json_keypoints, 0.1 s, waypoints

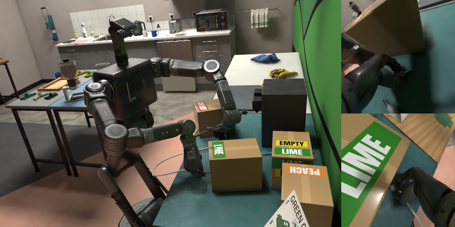R 507 -111 55, 0 35 -94, 52 -80 -30, 11, tips 15 30 124, 23 56 126, 6 55 125, -10 43 56, -22 42 51. L 429 235 19, 3 12 -99, 95 -32 -1, 12, tips 16 -34 124, 24 -61 125, 6 -60 125, -10 -43 56, -22 -42 51. Base. Camera 1151 -979 857, -61 68 -42, 78 62 -13
{"right": {"points": [506.4, -153.2, 167.6, 498.5, -98.9, 59.8, 514.6, -123.7, 50.5], "thumb": [14.7, 29.6, 124.4], "index": [23.1, 56.5, 126.1], "middle": [6.3, 54.7, 125.2], "ring": [-10.1, 42.5, 56.1], "little": [-22.0, 42.0, 50.8]}, "left": {"points": [425.6, 221.1, 138.0, 444.3, 230.0, 18.8, 414.1, 240.2, 19.0], "thumb": [15.7, -33.7, 124.2], "index": [24.0, -61.1, 125.1], "middle": [6.1, -60.2, 124.8], "ring": [-10.4, -43.0, 55.7], "little": [-22.1, -42.1, 51.0]}, "base": [0.0, 0.0, 0.000]}

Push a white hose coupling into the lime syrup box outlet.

{"right": {"points": [506.2, -153.8, 167.0, 501.1, -103.9, 57.5, 511.5, -119.9, 51.6], "thumb": [18.0, 55.4, 115.0], "index": [20.4, 41.2, 120.1], "middle": [5.4, 43.6, 119.5], "ring": [-10.6, 42.0, 56.7], "little": [-21.6, 42.0, 50.7]}, "left": {"points": [425.2, 219.7, 138.6, 438.1, 231.1, 19.4, 418.9, 237.6, 19.7], "thumb": [18.8, -55.3, 116.3], "index": [22.1, -50.3, 121.5], "middle": [6.0, -50.9, 120.6], "ring": [-10.6, -43.3, 55.4], "little": [-21.4, -41.3, 50.7]}, "base": [0.2, -0.1, 0.001]}
